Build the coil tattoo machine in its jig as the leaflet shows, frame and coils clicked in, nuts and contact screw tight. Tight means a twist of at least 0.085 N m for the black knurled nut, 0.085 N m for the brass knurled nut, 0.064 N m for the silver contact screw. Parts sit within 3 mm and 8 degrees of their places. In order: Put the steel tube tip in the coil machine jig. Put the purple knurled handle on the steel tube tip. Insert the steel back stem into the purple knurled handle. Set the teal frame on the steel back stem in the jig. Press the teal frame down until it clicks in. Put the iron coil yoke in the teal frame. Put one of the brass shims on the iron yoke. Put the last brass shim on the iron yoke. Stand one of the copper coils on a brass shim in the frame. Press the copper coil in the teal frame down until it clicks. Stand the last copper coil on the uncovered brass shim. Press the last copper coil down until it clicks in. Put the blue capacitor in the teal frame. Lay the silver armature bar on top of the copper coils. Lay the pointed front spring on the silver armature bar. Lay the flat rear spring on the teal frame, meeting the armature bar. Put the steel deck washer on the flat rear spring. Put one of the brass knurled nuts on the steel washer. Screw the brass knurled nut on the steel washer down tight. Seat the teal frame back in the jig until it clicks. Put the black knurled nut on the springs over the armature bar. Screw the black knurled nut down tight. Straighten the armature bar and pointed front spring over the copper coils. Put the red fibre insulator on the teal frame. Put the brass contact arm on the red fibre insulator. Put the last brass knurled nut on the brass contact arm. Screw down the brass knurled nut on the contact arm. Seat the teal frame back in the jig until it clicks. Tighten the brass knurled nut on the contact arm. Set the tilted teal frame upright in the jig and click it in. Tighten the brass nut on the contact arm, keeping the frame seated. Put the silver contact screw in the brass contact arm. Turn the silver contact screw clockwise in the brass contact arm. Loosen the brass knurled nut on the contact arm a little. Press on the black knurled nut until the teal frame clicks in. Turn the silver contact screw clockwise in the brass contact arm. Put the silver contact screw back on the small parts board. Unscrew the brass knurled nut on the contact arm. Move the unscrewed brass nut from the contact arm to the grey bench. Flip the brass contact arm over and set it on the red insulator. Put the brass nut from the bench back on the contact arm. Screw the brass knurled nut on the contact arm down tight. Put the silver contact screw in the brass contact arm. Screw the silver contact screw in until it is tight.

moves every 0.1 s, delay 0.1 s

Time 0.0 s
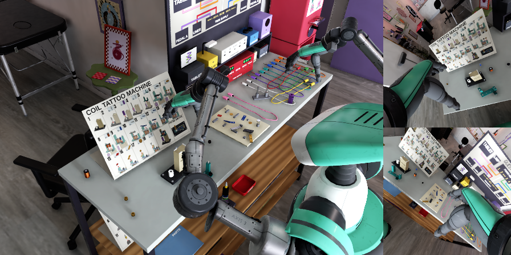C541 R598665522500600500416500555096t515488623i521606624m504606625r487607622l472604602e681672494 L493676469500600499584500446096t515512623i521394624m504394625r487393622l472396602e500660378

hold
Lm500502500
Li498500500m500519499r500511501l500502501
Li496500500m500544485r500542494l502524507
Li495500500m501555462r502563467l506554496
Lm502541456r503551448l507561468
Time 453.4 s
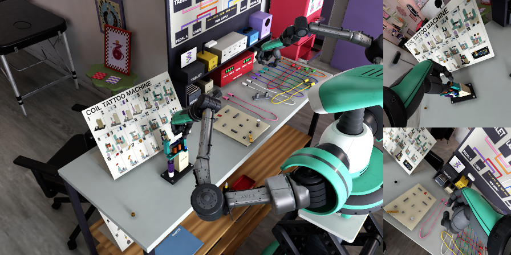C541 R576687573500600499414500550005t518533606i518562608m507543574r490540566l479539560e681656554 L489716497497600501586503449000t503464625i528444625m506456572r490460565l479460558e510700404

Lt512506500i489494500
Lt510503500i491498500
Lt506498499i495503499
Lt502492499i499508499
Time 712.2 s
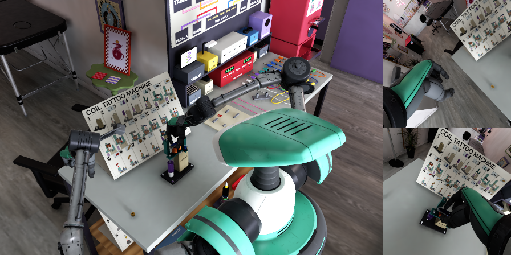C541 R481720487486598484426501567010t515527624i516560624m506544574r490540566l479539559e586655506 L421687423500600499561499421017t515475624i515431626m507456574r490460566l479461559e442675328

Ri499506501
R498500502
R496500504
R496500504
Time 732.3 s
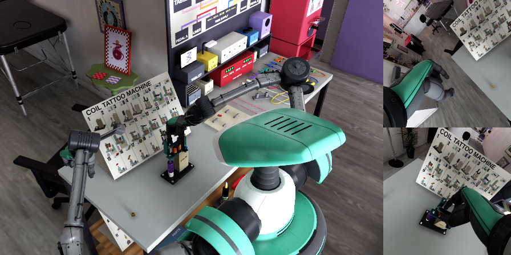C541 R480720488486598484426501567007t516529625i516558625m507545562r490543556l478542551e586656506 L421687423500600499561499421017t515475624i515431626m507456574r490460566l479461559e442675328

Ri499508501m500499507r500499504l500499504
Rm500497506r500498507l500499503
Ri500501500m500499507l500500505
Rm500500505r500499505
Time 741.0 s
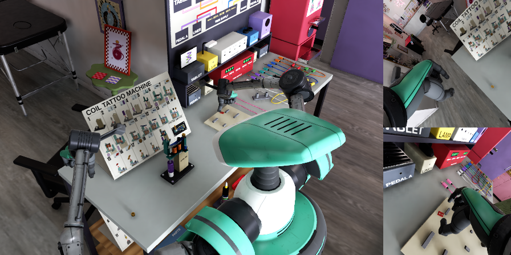C541 R535753585492600505542499591029t516517608i516578610m507543574r490540566l479539560e590671511 L421687423500600499561499421017t515475624i515431626m507456574r490460566l479461559e442675328

R500507499498501501500t501510498i501490497
Rt500503499i501490499
Rt501503500i501495500
Rt500501501i500500501
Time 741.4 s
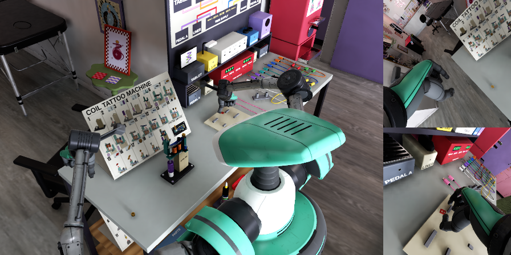C541 R535754585491600504543501590016t517525606i517568607m507543574r490540566l479539560e589670511 L421687423500600499561499421017t515475624i515431626m507456574r490460566l479461559e442675328

Rt499498500i500498500m500500499r500500499l500500499
Rt500499500m499500500r499500500l501500500
Ri500499499
Rt501504499i501497499m500500499r500500499l500500499
Rt500503500i500499500m500500501r501500500l500499500
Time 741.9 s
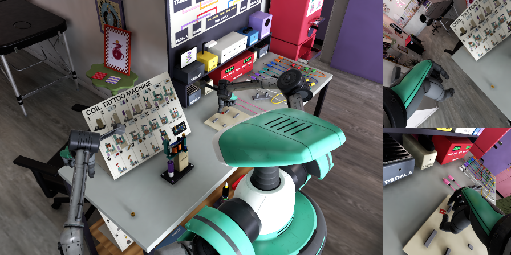C541 R535754585491600504543501590015t517525607i517566607m506543574r490540566l479539560e589670511 L421687423500600499561499421017t515475624i515431626m507456574r490460566l479461559e442675328

Rt500502500i500498500m501500500l500499500
Ri500500501m500500501r500500501l500500501
Rt500501500i500499500
Ri500501500
R500506500
R500514500501501500500
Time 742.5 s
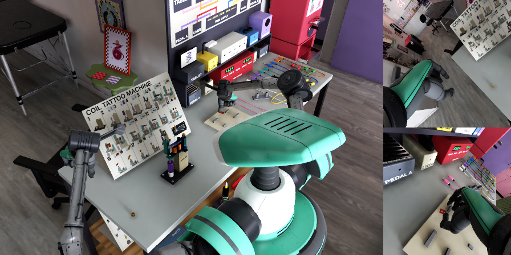C541 R535754585491600504543501590011t517528606i518565607m506543574r490540566l478539560e589670511 L421687423500600499561499421017t515475624i515431626m507456574r490460566l479461559e442675328

R501518501e489503502
R500516501e489501501
R500510500e493499500
hold
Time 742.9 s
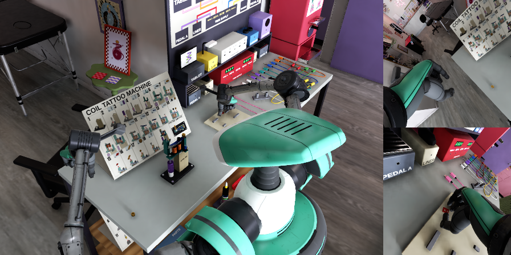C541 R535760585491600504544500590011t517528606i518566607m506543574r490540566l478539560e586671511 L421687423500600499561499421017t515475624i515431626m507456574r490460566l479461559e442675328

hold
hold
hold
hold
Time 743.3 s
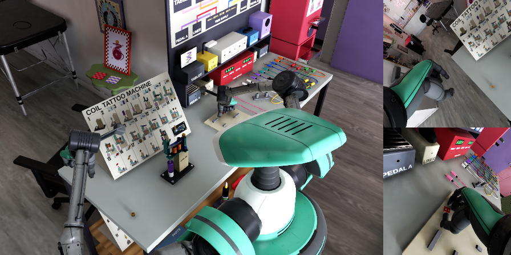C541 R535761585491599504544500590011t517528606i518566607m506543574r490540566l478539560e585671511 L421687423500600499561499421017t515475624i515431626m507456574r490460566l479461559e442675328

R500501500
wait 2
R500502501
hold
Rt500504501i500496501
hold
Ri500495500
Rt501503500i501495500
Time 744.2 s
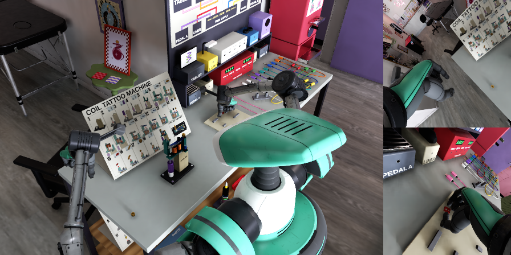C541 R535761585491599505544500590007t517531606i518563608m506543574r490540566l478539560e585671511 L421687423500600499561499421017t515475624i515431626m507456574r490460566l479461559e442675328

Ri501495500
R501502500t500502500i500495500
Rt500502500i500495500
Rt500500499i500499499r500500499l501500499
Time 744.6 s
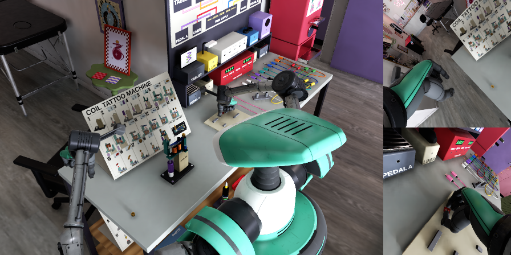C541 R535761585491599505544500590002t518533607i518558608m506543574r490540566l478539560e585671511 L421687423500600499561499421017t515475624i515431626m507456574r490460566l479461559e442675328

Rt500502498i500497498m500500497r500500497l501500497
hold
Rt500503499i501496499m500500497r500500497l501500497
Rm500500497r500500497l500500497
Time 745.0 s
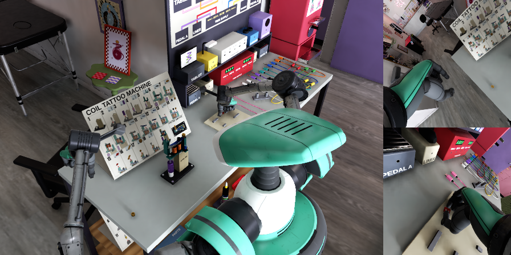C541 R535761585491599505544500590002t518533606i518558607m506543572r490540564l479539558e585671511 L421687423500600499561499421017t515475624i515431626m507456574r490460566l479461559e442675328

hold
Rm500500497r500500497l500501498
hold
Rm500500497r500501498l500501499
hold
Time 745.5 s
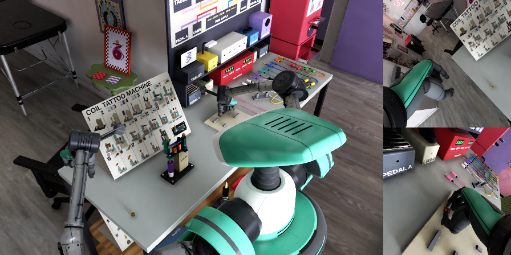C541 R535761585491599505544500590002t518533606i519558608m506543567r490540559l479540554e585671511 L421687423500600499561499421017t515475624i515431626m507456574r490460566l479461559e442675328

hold
R500500500m500501499r499501499l500501499
R500498500
R500494500
R500490500
R500485500
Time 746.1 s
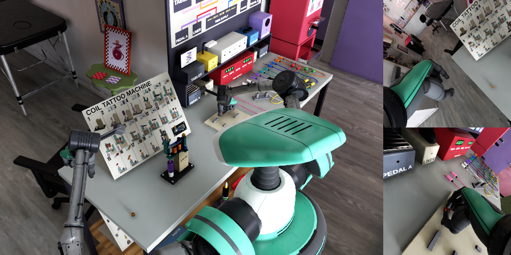C541 R535761585491599504544500590003t518533606i519558608m506544565r490542558l478541553e585671511 L421687423500600498561499421017t515475624i515431626m507456574r490460566l479461559e442675328

R500482500
R500486500
R500494500
hold
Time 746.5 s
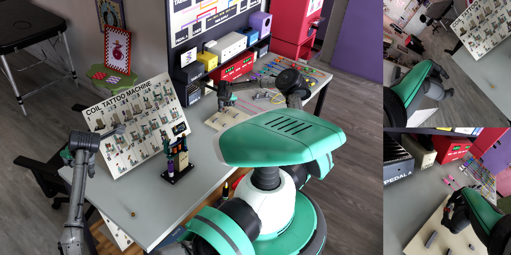C541 R535755585491599505544500590003t518533606i519558608m506544565r490542558l478541553e587669511 L421687423500600499561499421017t515475624i515431626m507456574r490460566l479461559e442675328

hold
hold
R497497495500496499500
R494494489500491499500
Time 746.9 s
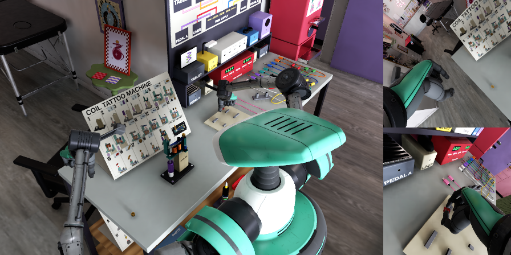C541 R535755585491599504544500590003t518533606i519558608m506544565r490542558l478541553e587669511 L421687423500600499561499421017t515475624i515431626m507456574r490460566l479461559e442675328

R490491483500486499500
R488490480500484499500
R486489478501482499500
R485489477501481499500
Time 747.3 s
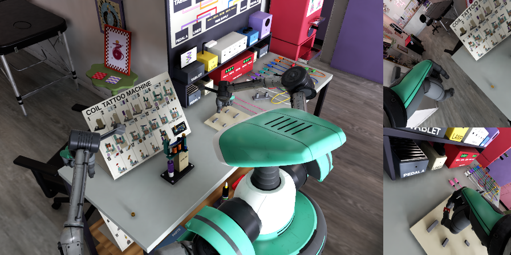C541 R530751577492600503522499598003t518533606i519558608m506544565r490542558l478541553e593666509 L421687423500600499561499421017t515475624i515431626m507456574r490460566l479461559e442675328

R485489476500481498500
R486489476500481498500
R486489477500481498500
R486489477500481499500
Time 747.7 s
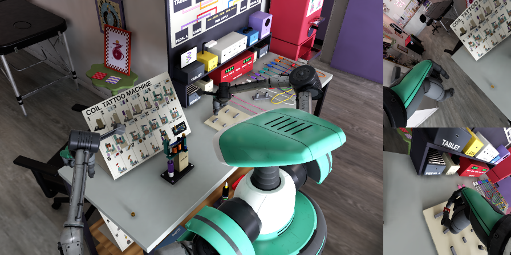C541 R524747569494600502499498600003t518533606i519558608m506544565r490542558l478541553e597664508 L421687423500600499561499421017t515475624i515431626m507456574r490460566l479461559e442675328

R485488477500481499500
R485488476500480499500
R485489476500480498500
R485489476500481498500
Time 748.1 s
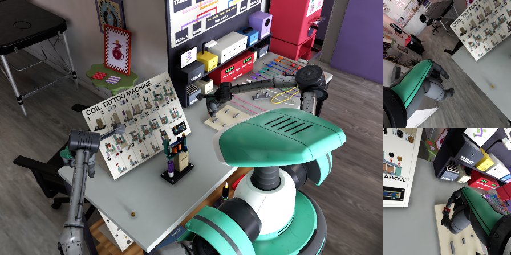C541 R518742559495600501472498596003t518533606i519558608m506544565r490542558l478541553e602663506 L421687423500600499561499421017t515475624i515431626m507456574r490460566l479461559e442675328

R485489476500481498500
R485489476499481499500
R485489476499481499500
R485488477500481499500
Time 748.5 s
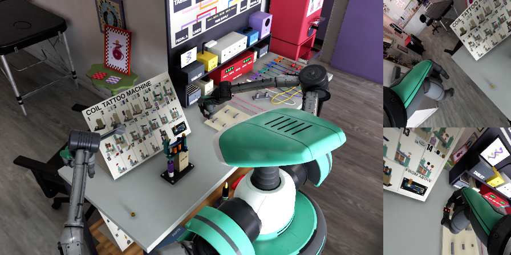C541 R512738550498600500447499585003t518533606i519558608m506544565r490542558l478541553e604662505 L421687423500600499561499421017t515475624i515431626m507456574r490460566l479461559e442675328

R485488476500480499500
R485489476500480499500
R485489476500481499500
R485489476500481499500
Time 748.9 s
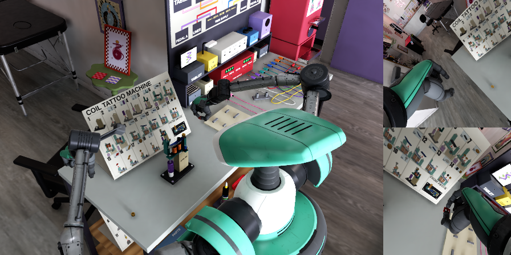C541 R505733539500600500424500565003t518533606i519558608m506544565r490542558l478541553e604661505 L421687423500600499561499421017t515475624i515431626m507456574r490460566l479461559e442675328

R486489476500481499500
R486489476499481500500
R486489476499480500500
R486488476499480501500
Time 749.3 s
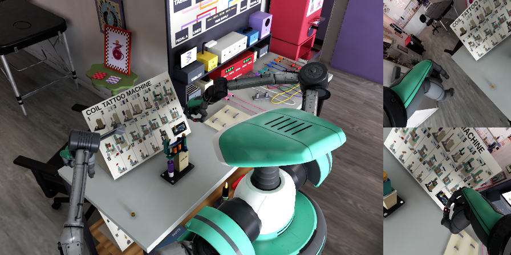C541 R500729531500600500411501546003t518533606i519558608m506544565r490542558l478541553e603660505 L421687423500600499561499421017t515475624i515431626m507456574r490460566l479461559e442675328

R486489476499480501500
R485489476499481501500
R485489476499481500500
R486489476499481500500
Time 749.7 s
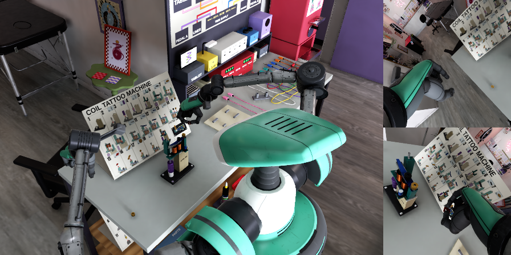C541 R493724520500600499401500517003t518533606i519558608m506544565r490542558l478541553e599659506 L421687423500600499561499421017t515475624i515431626m507456574r490460566l479461559e442675328

R486489477499480501500
R486489476499480501500
R486489476499480501500
R486488476499481501500
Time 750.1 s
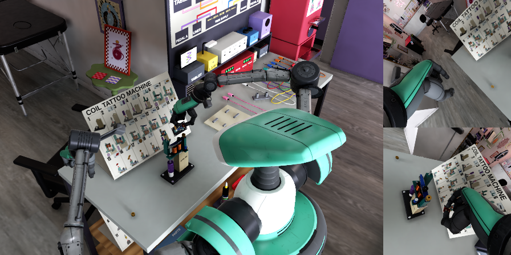C541 R488720511500600498400500493003t518533606i519558608m506544565r490542558l478541553e595659507 L421687423500600499561499421017t515475624i515431626m507456574r490460566l479461559e442675328

R486489476499481501500
R485489476499481501500
R485489476499481500500
R486488476499481500500
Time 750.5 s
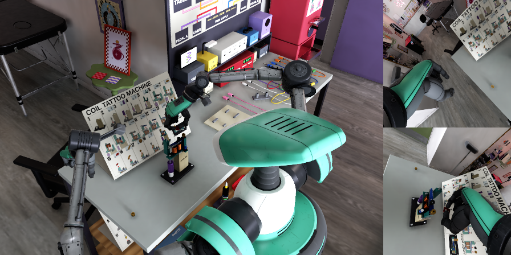C541 R482716502499600497406498467003t518533606i519558608m506544565r490542558l478541553e588660508 L421687423500600499561499421017t515475624i515431626m507456574r490460566l479461559e442675328

R486489476499480501500
R486489477499480501500
R487490478500481501500
R488491480500483501500
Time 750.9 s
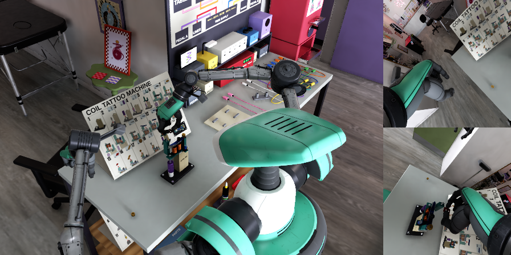C541 R476711493500600496418498442003t518533606i519558608m506544565r490542558l478541553e579660508 L421687423500600498561499421017t515475624i515431626m507456574r490460566l479461559e442675328

R491500486500488500500
R495508491499494500500
R498509496499498500500
R500504499
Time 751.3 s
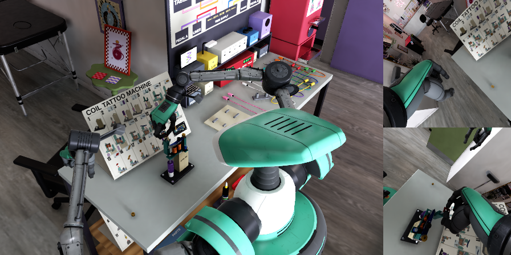C541 R473712487500600496428497431003t518533606i519558608m506544565r490542558l478541553e572661507 L421687423500600499561499421017t515475624i515431626m507456574r490460566l479461559e442675328

hold
hold
hold
R500500500501501500500
R501501501502501500500
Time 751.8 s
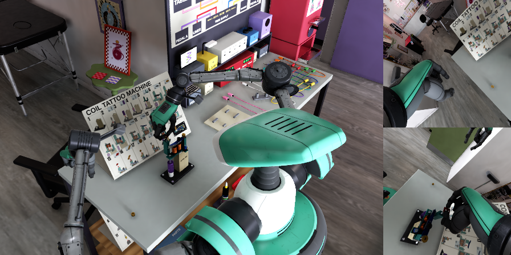C541 R473712487500600496428497431003t518533606i519558608m506544565r490542558l478541553e572661508 L421687423500600499561499421017t515475624i515431626m507456574r490460566l479461559e442675328

R501501502503502500500i500495497
R501502502503502500500
R501502501
R500502500
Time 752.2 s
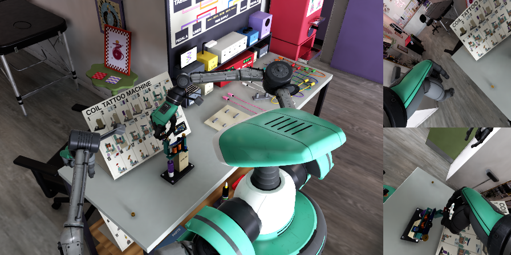C541 R473713488500600499426499432003t518533607i518558608m506544565r490542558l478541553e572660507 L421687423500600499561499421017t515475624i515431626m507456574r490460566l479461559e442675328

R500502500
R500501500
hold
hold
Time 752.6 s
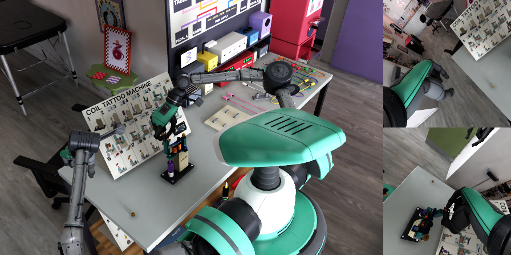C541 R473714488500600500426500433003t518533607i518558608m506544565r490542558l478541553e572660507 L421687423500600499561499421017t515475624i515431626m507456574r490460566l479461559e442675328

hold
R500500500
R500501500501499501500
R500502500
hold
R501502500501500500500
hold
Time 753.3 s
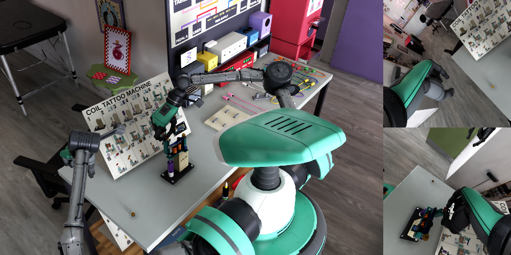C541 R473714488499600501427500432003t518533607i518558608m506544565r490542558l478541553e573660507 L421687423500600499561499421017t515475624i515431626m507456574r490460566l479461559e442675328

R500501499501499500500
R500501500
hold
R500500500
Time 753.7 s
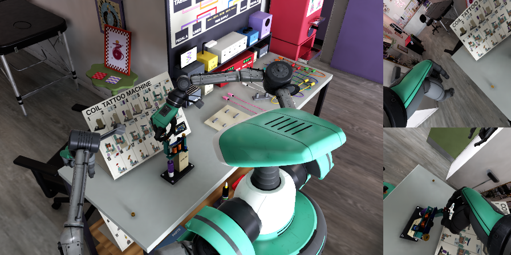C541 R473715488499600502427500431003t518533607i518558608m506544565r490542558l478541553e572660507 L421687423500600499561499421017t515475624i515431626m507456574r490460566l479461559e442675328

hold
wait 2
R500502500501500501500
R500504500
R500505500
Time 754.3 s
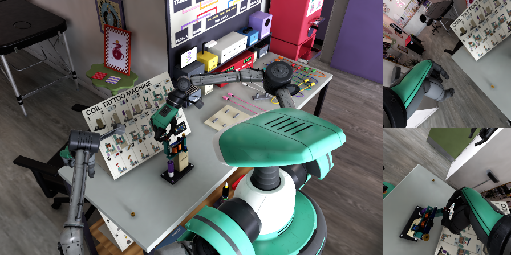C541 R473716488498600503427500431003t518533607i518558608m506544565r490542558l478541553e572660507 L421687423500600499561499421017t515475624i515431626m507456574r490460566l479461559e442675328

R500504500
R501504500
R501504500
hold
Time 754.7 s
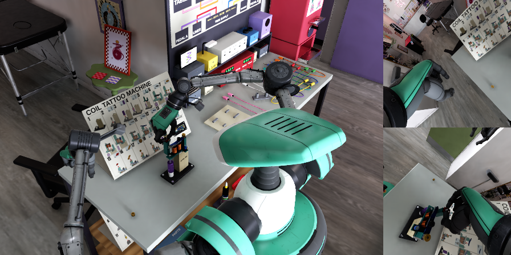C541 R473717488498600503427500431003t518533607i518558608m506544565r490542558l478541553e573661508 L421687423500600499561499421017t515475624i515431626m507456574r490460566l479461559e442675328

R500501500
hold
hold
Rt500501499i501498499
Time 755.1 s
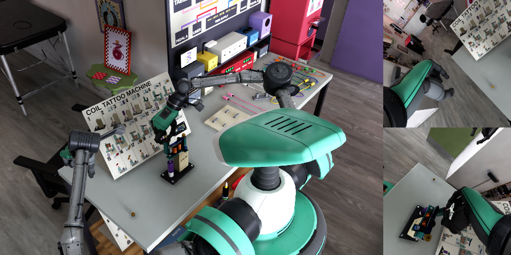C541 R473718488498600503427500431003t518533607i518558608m506544565r490542558l478541553e572661508 L421687423500600499561499421017t515475624i515431626m507456574r490460566l479461559e442675328

Rt500499500i500499500
Ri500501500
Rt500498500i499502500
Ri499504500m500500501r500500501l500500501
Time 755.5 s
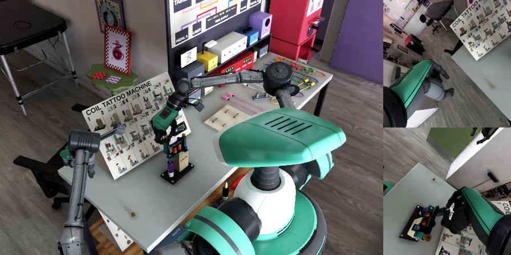C541 R473718488498600503427500431004t518532607i518558608m506544565r490542558l478541553e572661508 L421687423500600499561499421017t515475624i515431626m507456574r490460566l479461559e442675328

Rt500500499m500499505r500499504l501498503
R500498500t500501500i500502500m500500506r500499504l500499502
R500494500m500500506r500499504l500500502
R500489500m500499503r500500504l500500502
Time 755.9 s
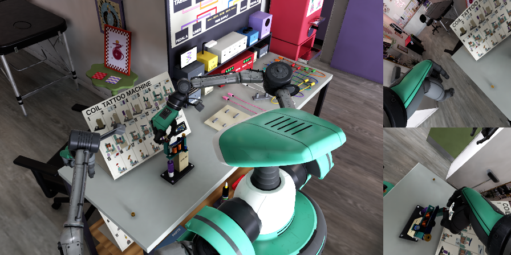C541 R473717488498600503427500431006t518532607i518562608m506544571r490540562l478540555e573661508 L421687423500600499561499421017t515475624i515431626m507456574r490460566l479461559e442675328

R500485500m500500502r500500502
R500486500m500500502r500500502l500500502
hold
Rl501500501
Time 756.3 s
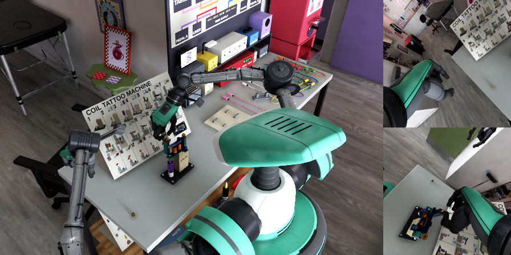C541 R473713488498600503427500431005t518532607i518562608m506543573r490540565l478540558e573659507 L421687423500600499561499421017t515475624i515431626m507456574r490460566l479461559e442675328

Rr500500501
Rl501500501
R501499500500501500500t500497500i500503500l500499501
R503496501500503500500t499492500i499508500
R506493503500506500500t498489500i498512500
R511493505500511500500t499490500
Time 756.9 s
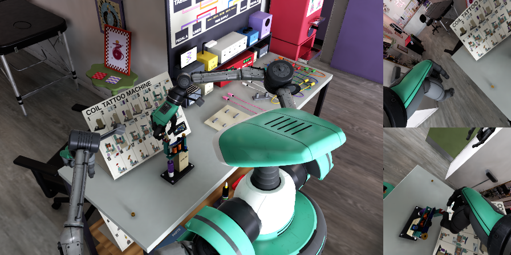C541 R473712488498600503426500433010t518529607i518565608m506543574r490540566l478539559e573659507 L421687423500600499561499421017t515475624i515431626m507456574r490460566l479461559e442675328

R516497508500515500500i499505499
R519499510500518500500
R520500511500519500500
R520500511500519500500
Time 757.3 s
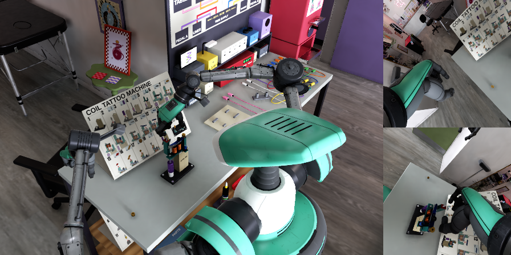C541 R479711491499600503415500448024t517519607i516574607m506543574r490540566l478539559e582657507 L421687423500600499561499421017t515475624i515431626m507456574r490460566l479461559e442675328

R520500510499519500500
R520500510499520500500
R519500511500520499500
R519500511500519499500
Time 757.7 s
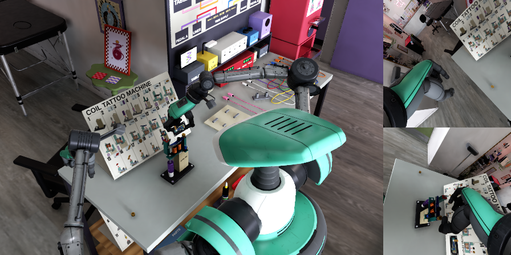C541 R487711495499600502404499473025t517519607i516574607m506543574r490540566l478539559e594656505 L421687423500600499561499421017t515475624i515431626m507456574r490460566l479461559e442675328

R519500510500519500500
R520500510500519500500
R520500510500519500500e521506495
R520499510500520499500e520507496
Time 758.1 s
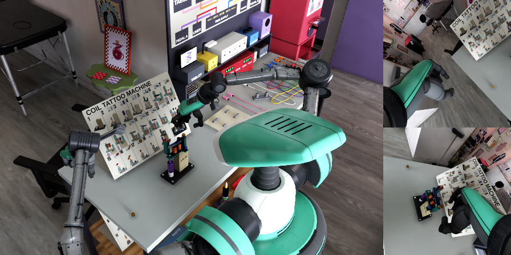C541 R495711499499600502400499499025t517519607i516574607m506543574r490540566l478539559e603655503 L421687423500600499561499421017t515475624i515431626m507456574r490460566l479461559e442675328

R519500510500520499500e518507496
R519499511500519500500
R520500511499519500500
R520499511499519499500
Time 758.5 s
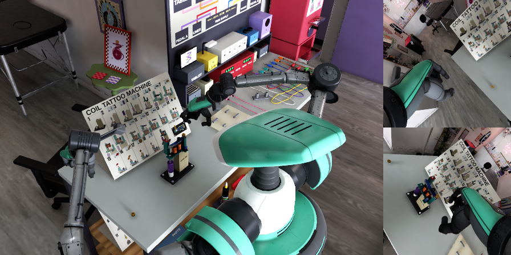C541 R503711504500600501403499526025t517519607i516574607m506543574r490540566l478539559e611659501 L421687423500600499561499421017t515475624i515431626m507456574r490460566l479461559e442675328

R520500510500520499500
R520500510500519499500
R520500510500519500500
R520500510500519499500
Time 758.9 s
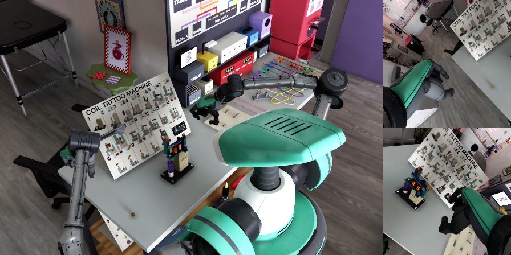C541 R512711508500600500416500554025t517519607i516574607m506543574r490540566l478539559e619665499 L421687423500600499561499421017t515475624i515431626m507456574r490460566l479461559e442675328

R520500510500520499500
R520500510500520499500
R520500510500519499500
R520500510500519499500
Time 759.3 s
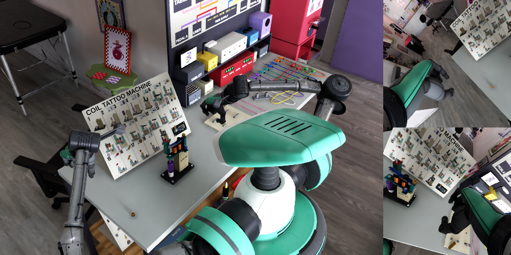C541 R519711512500600500431500572025t517519607i516574607m506543574r490540566l478539559e621669499 L421687423500600499561499421017t515475624i515431626m507456574r490460566l479461559e442675328

R520500511500519499500
R520500510500519499500
R520500510500519499500
R520501510500519499500
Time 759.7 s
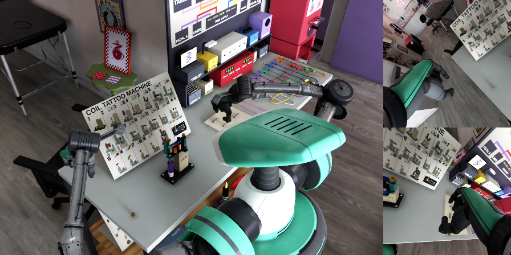C541 R526711516500600500452500588025t517519607i516574607m506543574r490540566l478539559e624674499 L421687423500600499561499421017t515475624i515431626m507456574r490460566l479461559e442675328

R520500511500520499500
R520500510500520499500
R520500510500519499500
R520500510500519499500
